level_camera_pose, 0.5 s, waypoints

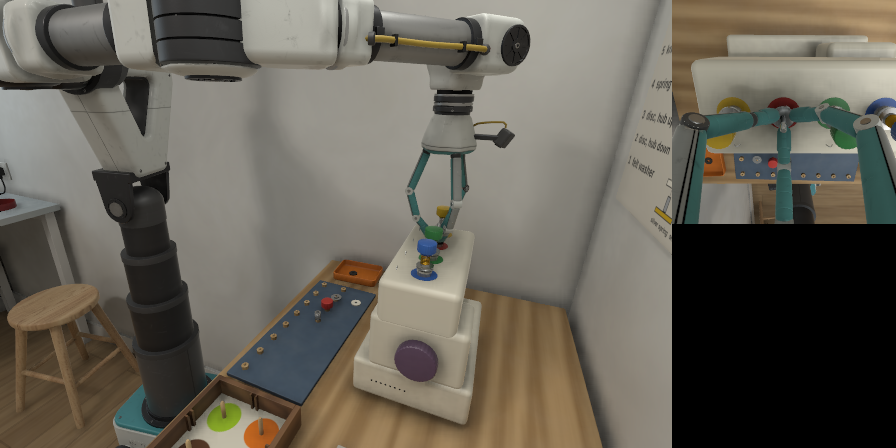R 182 244 583, 0 100 0, -81 0 -59, 12, tips 0 -12 198, 11 7 199, -11 6 199. Base. Camera 500, 0 36 93, 100 -1 0
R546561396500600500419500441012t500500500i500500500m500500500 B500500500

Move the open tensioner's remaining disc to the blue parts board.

R544548397500600500419500441000t500511496i483490493m517490493 B501500500
